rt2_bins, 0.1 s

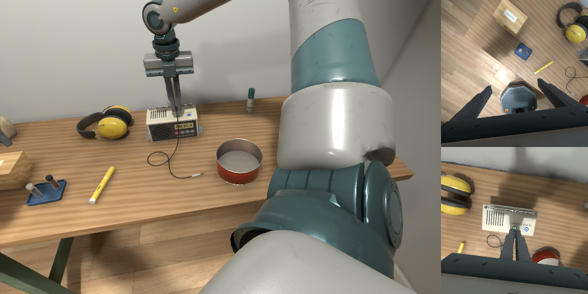R 554 -484 130, 0 0 -100, -72 -70 0, 6. L 602 -23 260, 0 0 -100, 0 -100 0, 128. Camera 101 -70 536, 40 -59 -70, -83 -56 0

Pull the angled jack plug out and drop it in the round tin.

0 128 128 129 128 128 128 255 128 128 128 128 128 128 0
